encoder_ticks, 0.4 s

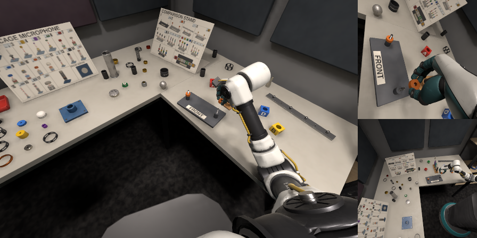R joints 20 34 120 25 -97 24, 488 -365 134, 1 0 -100, 98 -20 1, 18, tips 16 30 124, 24 62 125, 6 63 125, -10 43 55, -22 42 51. Torso joints 304. Base. Head -18 48. Camera 98 -30 597, 58 -20 -79, -31 -95 2
2280,2431,3411,2330,947,2326,18,16,30,124,24,62,125,6,63,125,-10,43,55,-22,42,51,304,0,0,2048,1843,2595

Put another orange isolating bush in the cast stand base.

2268,2428,3405,2324,963,2323,3,18,47,119,23,53,122,6,55,122,-10,44,55,-21,42,51,304,0,-1,2048,1843,2595
